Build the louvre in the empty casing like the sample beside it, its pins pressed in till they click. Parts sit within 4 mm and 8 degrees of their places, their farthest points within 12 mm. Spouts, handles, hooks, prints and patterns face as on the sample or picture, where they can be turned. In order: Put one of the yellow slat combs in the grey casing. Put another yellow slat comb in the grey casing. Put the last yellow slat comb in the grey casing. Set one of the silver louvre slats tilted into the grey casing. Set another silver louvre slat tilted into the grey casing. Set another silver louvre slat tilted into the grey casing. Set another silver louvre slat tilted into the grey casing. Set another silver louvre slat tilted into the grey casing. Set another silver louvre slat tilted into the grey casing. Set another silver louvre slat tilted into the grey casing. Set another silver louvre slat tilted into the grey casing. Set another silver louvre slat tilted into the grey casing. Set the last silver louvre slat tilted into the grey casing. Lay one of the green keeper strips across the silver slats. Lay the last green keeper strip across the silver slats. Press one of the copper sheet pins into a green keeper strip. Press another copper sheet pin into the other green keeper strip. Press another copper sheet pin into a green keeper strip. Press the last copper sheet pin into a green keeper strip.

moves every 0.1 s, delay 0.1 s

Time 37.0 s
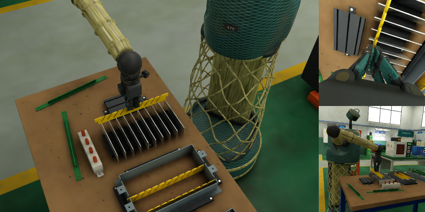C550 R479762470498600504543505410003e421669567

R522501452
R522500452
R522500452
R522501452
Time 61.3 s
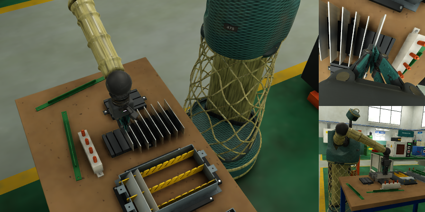C550 R471765448498600498410497457002e428662552

R533496460494501514500
R533502459493501514500
R532502460493500515500e538492448
R533502460493500515500
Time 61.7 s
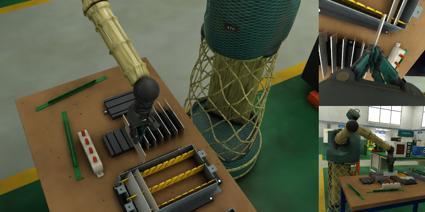C550 R484761432478597490412476459002e441654531

R534503459493500515500
R534503460494500515500
R533503460493500514500
R530503461493500514500
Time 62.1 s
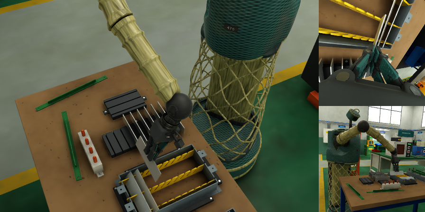C550 R498763414457589482420453462002e461652509

R526504466494500512500
R517506474496500509500
R507506484497500506500
R501504493
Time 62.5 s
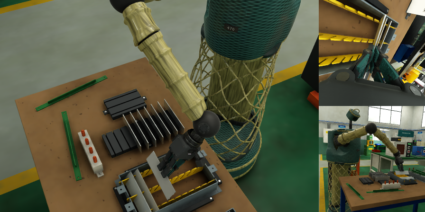C550 R509765399442578476429437467002e480654493

hold
R500500500
R501500500
hold
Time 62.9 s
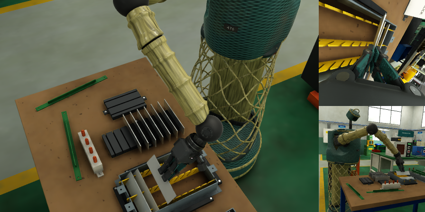C550 R509766397441576474431436468002e482655491

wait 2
R500500501
hold
R500500500
hold
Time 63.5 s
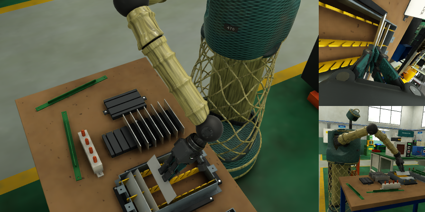C550 R509766398441576474431436468002e482656491

hold
R498502500
R496504499500500501500
R495506498
R496507497499499500500
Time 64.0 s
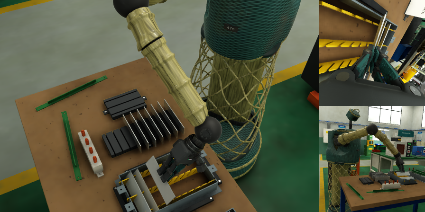C550 R508767397440576475431435468002e482656491

R493509497498498499500
R490512497498498499500
R488514496
R488515496499499500500
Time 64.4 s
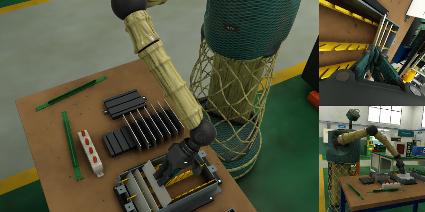C550 R504772396442576472431435468002e480659491

R490513496
R492510496
R496505498
R499502499
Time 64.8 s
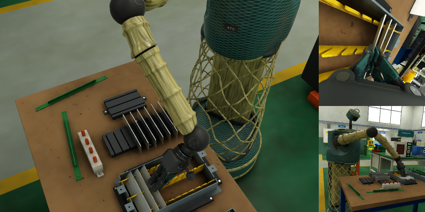C550 R500777394442576471431435468002e478663491

hold
hold
R500500500500500499510
R500500500500500499503
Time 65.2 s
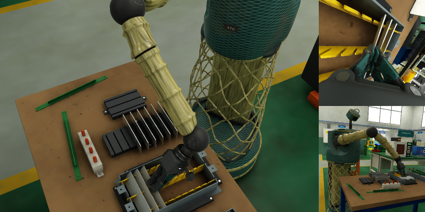C550 R500778394442576471431435468002e478664491

R501499501500500500500
R506493503
R510486507
R510479518502500497500
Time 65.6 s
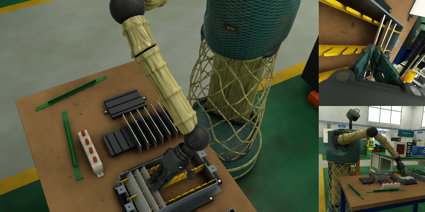C550 R502776394442576471431435467008e478663491

R505476530504500493503e476481522
R493483539505500489500
R481493545507501486500
R475499547508501485500
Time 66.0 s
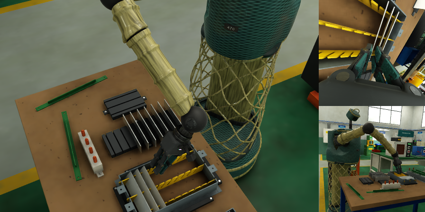C550 R501768408452584475424446464011e469655500

R474500546508500484503
R474500546508500484500
R474500547508501485500
R473501547508500485500
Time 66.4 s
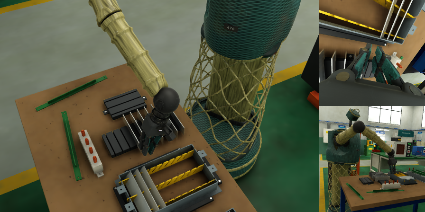C550 R491768428472595485414468459014e449655521

R474502546508500485504e461515554
R476503543508500486500
R478505538507501487500
R484507528505501490500
